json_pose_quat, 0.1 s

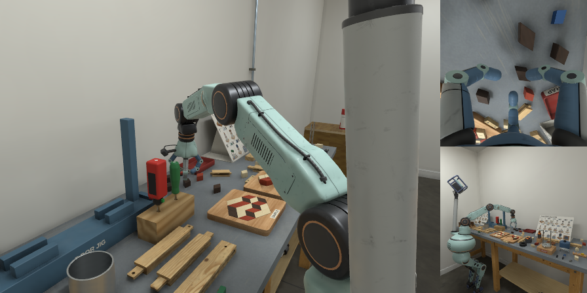R 554 -372 62, 9 -7 -99, 55 -83 10, 45, tips 0 -31 132, 26 15 132, -26 15 132. Base. Camera -36 468 487, 44 -85 -29, -88 -47 2
{"arm": {"position": [0.554, -0.372, 0.062], "rotation": [0.044, 0.955, 0.292, 0.032], "gripper": 0.045, "thumb": [0.000, -0.031, 0.132], "index": [0.026, 0.015, 0.132], "middle": [-0.026, 0.015, 0.132]}, "base": [0.000, 0.000, 0.000]}

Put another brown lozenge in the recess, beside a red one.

{"arm": {"position": [0.585, -0.348, 0.056], "rotation": [0.042, 0.954, 0.295, 0.029], "index": [0.027, 0.015, 0.132], "middle": [-0.027, 0.015, 0.132]}}
